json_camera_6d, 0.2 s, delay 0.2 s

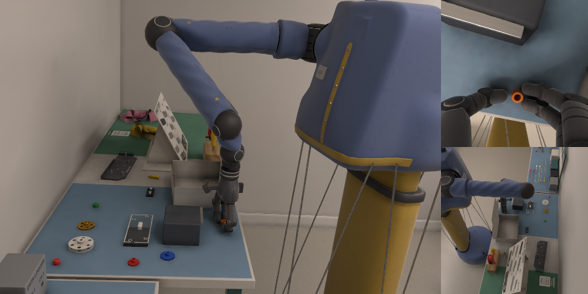R 12 260 1317, -9 93 35, -26 -36 90, 23, tips 0 -24 158, 15 22 160, -15 22 160. Camera 666, 8 -94 -32
{"arm": {"position": [0.012, 0.260, 1.317], "rotation": [-0.962, 0.008, -0.274, -0.258, -0.361, 0.896], "gripper": 0.023, "thumb": [0.000, -0.024, 0.158], "index": [0.015, 0.022, 0.160], "middle": [-0.015, 0.022, 0.160]}}

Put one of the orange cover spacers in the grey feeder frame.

{"arm": {"position": [0.012, 0.260, 1.317], "rotation": [-0.962, 0.008, -0.274, -0.258, -0.363, 0.895], "gripper": 0.016, "thumb": [0.000, -0.019, 0.159], "index": [0.015, 0.018, 0.160], "middle": [-0.015, 0.018, 0.160]}}
